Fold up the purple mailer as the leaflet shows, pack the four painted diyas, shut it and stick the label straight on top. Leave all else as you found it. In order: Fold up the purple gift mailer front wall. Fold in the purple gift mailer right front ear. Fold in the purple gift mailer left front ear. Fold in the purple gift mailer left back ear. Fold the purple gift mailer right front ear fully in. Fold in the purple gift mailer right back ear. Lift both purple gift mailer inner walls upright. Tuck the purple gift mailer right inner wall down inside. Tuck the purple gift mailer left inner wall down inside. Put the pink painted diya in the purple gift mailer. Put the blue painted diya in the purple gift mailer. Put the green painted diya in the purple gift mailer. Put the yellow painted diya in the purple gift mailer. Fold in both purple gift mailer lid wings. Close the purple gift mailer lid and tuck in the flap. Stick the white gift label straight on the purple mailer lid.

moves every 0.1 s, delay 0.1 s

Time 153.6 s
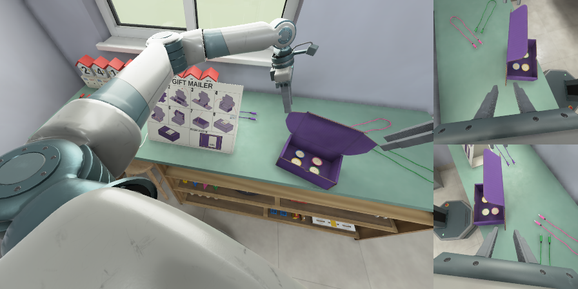C555 R641614332467591525569505572043e656557230 L570614375537591481466494406043e462560371 E531554

R498498500
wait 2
R493510501502500499500 L502510496502500499500
R489521503503500498500 L507522493503500498500
R486532506 L511533490503500498500
R487533508e496515508 L513534492e510518496
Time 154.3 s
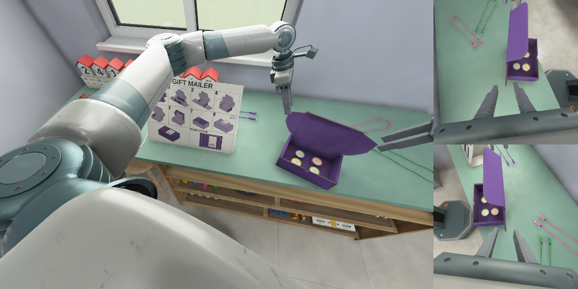C555 R638618333468591527569503572043e656560230 L572619374538591483466497406043e463563371 E531554

R489526507501500500500e496512511 L510526494
R492517505e497508508 L506516497
Re498505506 L502506498
R497501499500500500460 L499502498500500500460
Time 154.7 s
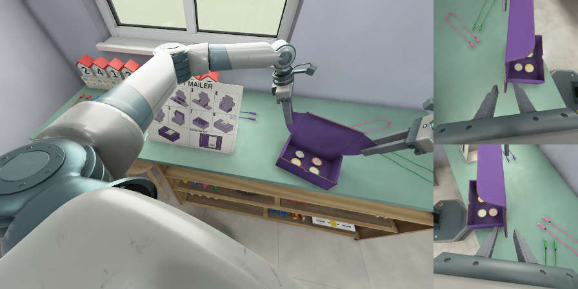C555 R635627335468591527569502572043e655563231 L575628372539591484466498406043e465567370 E531554

R498500499500500500460 L499501499500500500460
R498500500500500500470 L499501499500500500477
R499501500
hold
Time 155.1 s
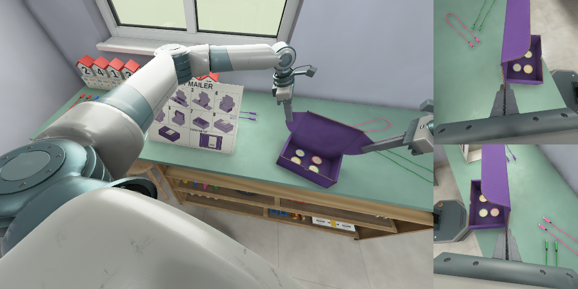C555 R635628336468591528569502572002e656564232 L576628372539591484466498406003e465567370 E531554

hold
R499501499500502500500 L499501499500498500500
R495501495502513499500 L497501494502487499500
R491501490503526498500 L494501488503474498500
R487501486504535497500 L492502482504465497500
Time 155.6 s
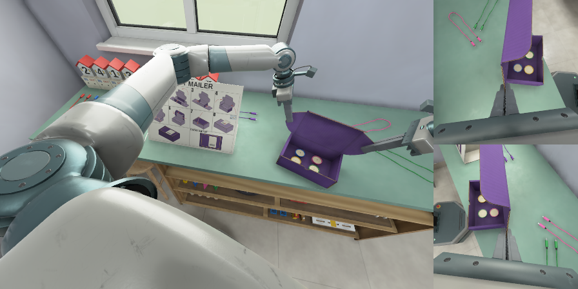C555 R634628335473590533577500564002e657563227 L575628371541591491478500402003e462567370 E531554

R485502485504538498500 L492502480504462497500
R484502487505539498500e503499482 L495502481503461497500
R484502490505539499500e501501492 L497503482502461496500
R483503492505539500500 L499503482502461496500
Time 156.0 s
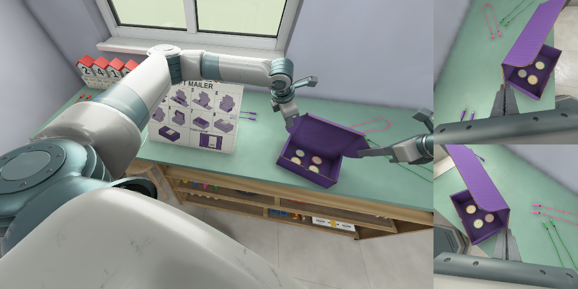C555 R629628331491589546596495528002e658563219 L574628365545589512518505402003e460568371 E531554

R483503494505539501500 L501503482502461495500
R483503496506539501500 L503503483502461495500
R482503498506538501500 L505504484502462494500
R482503500506538502500 L507503485501462493500e546519484
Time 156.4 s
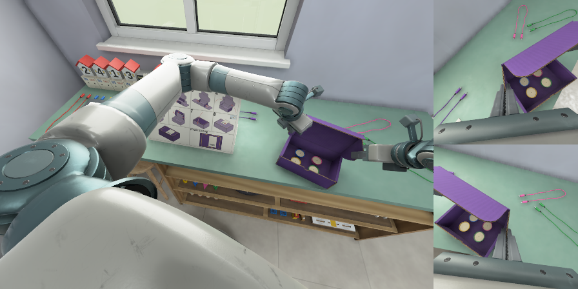C555 R623629329516584551597496477003e657568223 L575629359538584537565504424003e472575368 E531554

R483504501508536501500 L507504486502464492500e546518482
R486508498513525497500 L503508487508475489500
R489513494519513491500 L497513488516487487500
R491516490523504487500e492539485 L493516488522496485500
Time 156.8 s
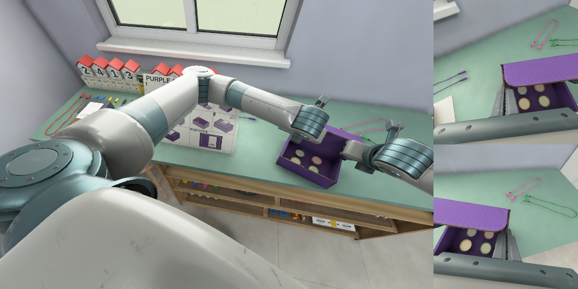C555 R619631329534578553584500446002e653575231 L577631355532578554586500449003e483580363 E531554

R492518489524501485500e491542480 L492518488524499485500
R493519490524500484500e488544480 L493519490525500485500
R493519491523500485500e486544482 L494519491524500486520
R495513494516500489500 L496513494517500490500
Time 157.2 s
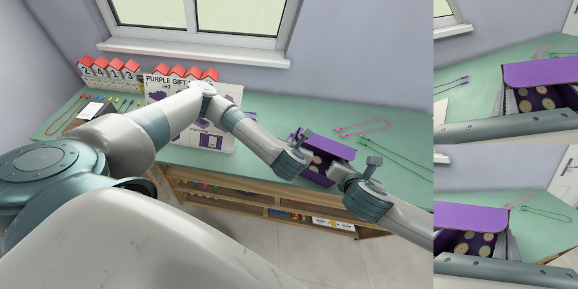C555 R616638326547548574584502446002e649593223 L575638351545548575586499450010e484593358 E531554

R496506496 L497506496
R497501499
L496499496
L487499480
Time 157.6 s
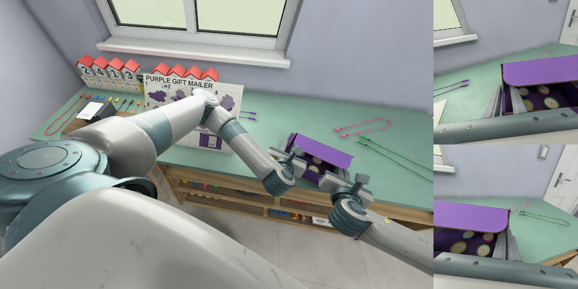C555 R616639325549541577584501445002e648597222 L575640350547540579586499450023e485596356 E531554

L475499464e503513492
L469500469e497511495
L468498488498500501500e486501504
L468492511489499507500e469484519
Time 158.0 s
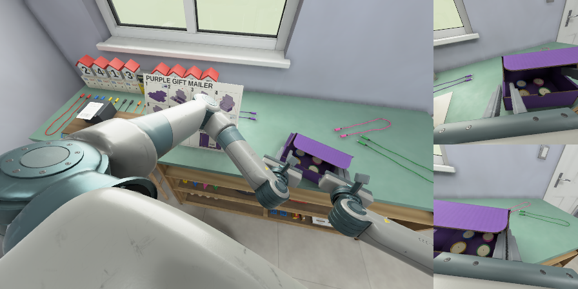C555 R616639325549541577584501446002e648597222 L567640341547541578586499449023e485600354 E531554

L468483521478499514500e459468529
L470472522470500519500e458455532
L473465517468500520510e464451529
L481463511471505519500e470450524
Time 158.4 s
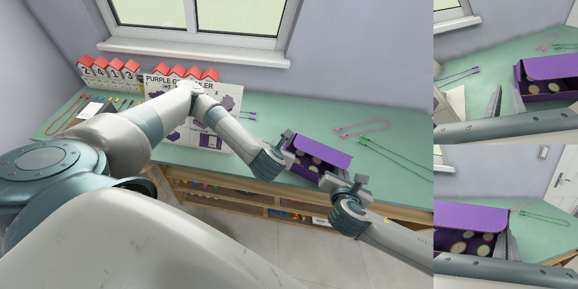C555 R616640325549541577584501446002e648597222 L557634347538566565587500450023e474591362 E531554

L491464508474513518524
L504470506478522516500
L514476505481530513517
L521481503484535511500
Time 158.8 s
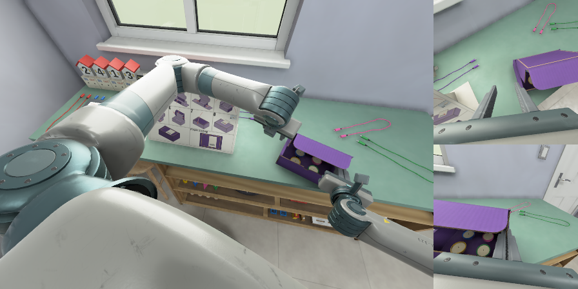C555 R616640325549541577584501446002e648597222 L555623350529589536577501436064e464575369 E531554

L523483503485537510517
L524482504485537510500
L523482504485537510515
L524484502485537510500
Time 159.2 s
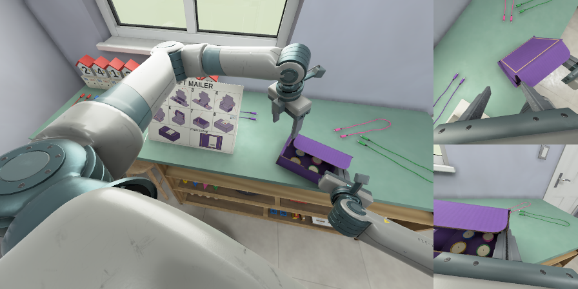C555 R616640325549541577584501446002e648597222 L564616352525597502539492408100e466564370 E531554

L526486498485537510500
L531492490485537510500
L538497482486537510500
L541502476487535510500
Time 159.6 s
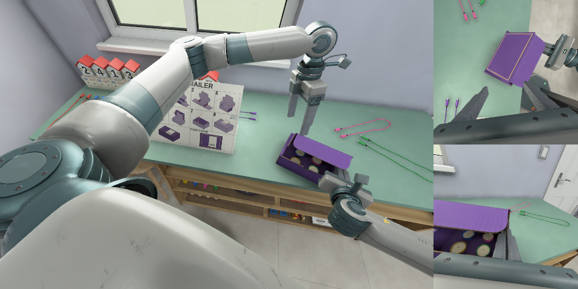C555 R616640325549541577584501446002e648597222 L575613350508597476498476403100e485561366 E531554

L541505475488532509500
L537506476489529508500
L529508480491524506500
L521509483493520505500
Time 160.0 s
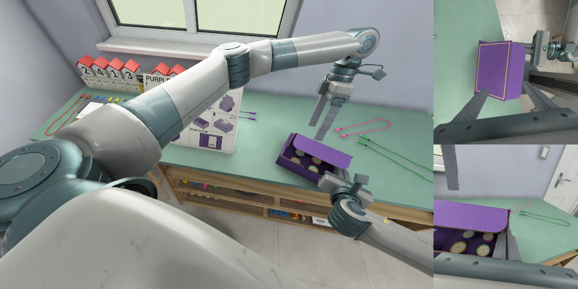C555 R615640325549541577584501446002e648597222 L587614343489592463470462413100e507560356 E531554

L516510487494517505500
L512512487495515504500
L508518487496510503500
L503523488497504502500
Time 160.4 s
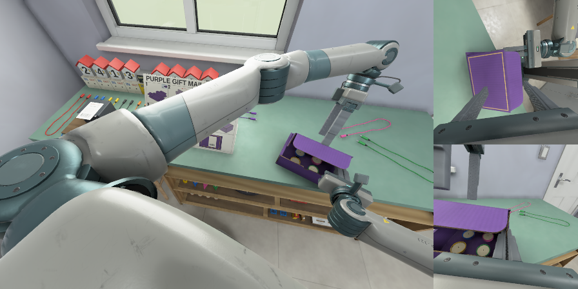C555 R615640325549541577584501446002e647597222 L594619338475587458455452425100e530559336 E531554

L498521491497501502500
L496515493497500502500
hold
hold
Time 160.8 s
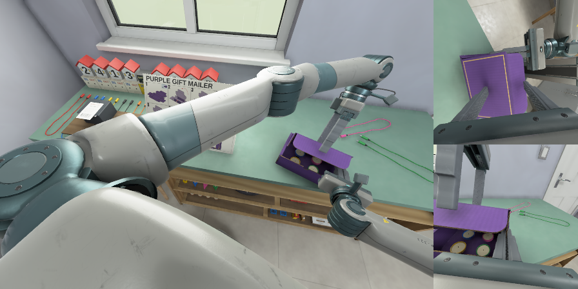C555 R615640325549540577584501446002e647597222 L594625335473585455455447428100e534562330 E531554

hold
hold
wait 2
R499499500500500500520
L496499498
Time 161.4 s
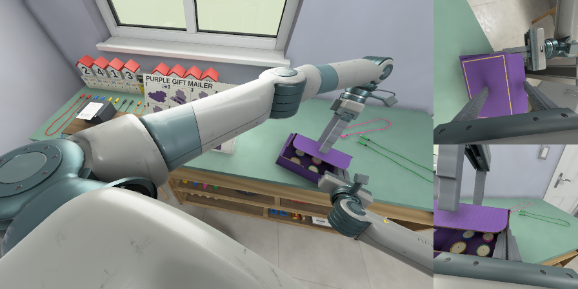C555 R615640325549540577584501446002e648597222 L594625335473585455455448427100e534562330 E531554

hold
hold
R494499492
R482499474
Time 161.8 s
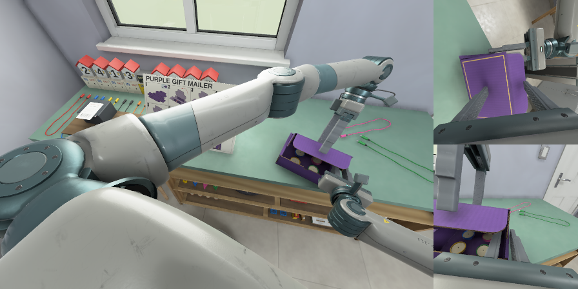C555 R615640325549541577584501446022e647597222 L594625335473585456455448427100e534562331 E531554

R478499460e498510483
R488499460e502503477
R508497472497500502500e511485473
R526495486490498509500e521460470 L497499498500500500497
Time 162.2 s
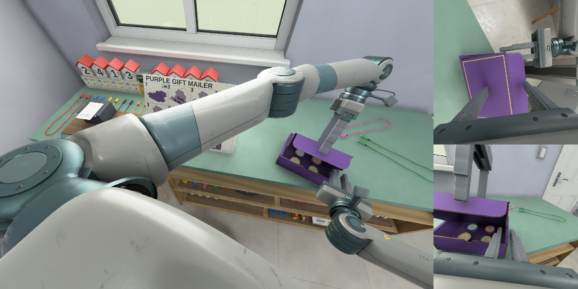C555 R611640313549541577584501446022e648598215 L594625335473585456455448427100e534562331 E531554

R536492495484497516500e526440469 L497499499500500500497
R539489502483494521500
R538486508485492525500
R536485513489491526500
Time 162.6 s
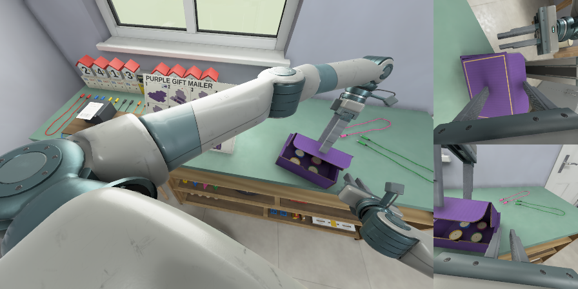C555 R621638311539558571585506448022e655583206 L594625335473585456455448427097e534562331 E531554

R531484515492491525500e509451474
R526486515493492523500e506460487
R523488515494492521500
R520489517494493520493
